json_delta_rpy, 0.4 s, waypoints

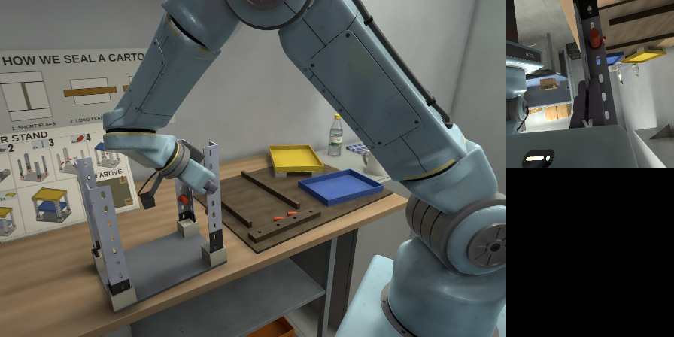R 490 48 205, -24 -67 -70, 94 -34 1, 2. Base. Camera 90 480 480, 52 -77 -38, -83 -56 -1

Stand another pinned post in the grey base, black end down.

{"arm": {"position": {"x": -0.5, "y": -0.8, "z": -9.3}, "rotation": {"roll": 0.2, "pitch": 0.3, "yaw": 0.0}, "grip": 0.00}}
